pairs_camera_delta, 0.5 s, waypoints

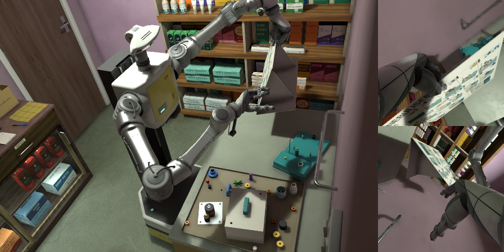R 328 -107 1269, 99 -10 -11, 2 -66 75, 104, tips 9 -10 133, 26 112 135, 7 113 135, -11 43 72. L 414 -391 1476, -10 67 73, -92 -35 19, 0, tips 17 -41 133, 23 -55 135, 6 -53 132, -11 -47 60. Base. Camera 1168, -18 -74 -65

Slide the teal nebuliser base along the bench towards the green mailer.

R: position x=+25 y=+141 z=+22 rotation rx=+30.4 ry=-15.4 rz=+49.3 thumb thumb_x=+0 thumb_y=+0 thumb_z=+0 middle middle_x=+0 middle_y=+0 middle_z=+0 ring ring_x=+0 ring_y=+0 ring_z=+1 | L: position x=+0 y=+0 z=-1 rotation rx=+0.0 ry=-0.1 rz=+0.1 thumb thumb_x=-6 thumb_y=-29 thumb_z=-14 index index_x=-2 index_y=+17 index_z=-8 middle middle_x=+0 middle_y=+11 middle_z=-6 ring ring_x=+0 ring_y=+1 ring_z=+0 | base forward=+0 left=+0 turn_left=+0.0
